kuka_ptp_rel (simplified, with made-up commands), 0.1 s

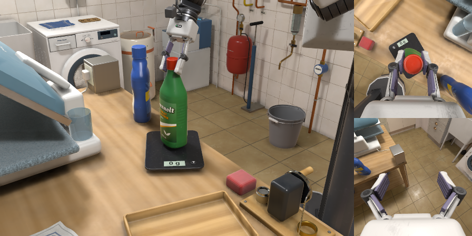R joints 162 16 125 132 -25 15, 606 -226 448, 80 38 -46, 44 -90 2, 96. L joints 149 31 120 -93 -54 -43, 476 498 272, 11 56 -82, 98 -19 0, 34. Torso joints 788. Camera 159 1383 589, 29 -85 -45, -95 -32 0

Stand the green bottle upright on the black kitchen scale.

L: PTP_REL {A1 -0.38, A2 0.07, A3 0.16, A4 -0.50, A5 0.11, A6 0.60}
L: GRIP(28.0)
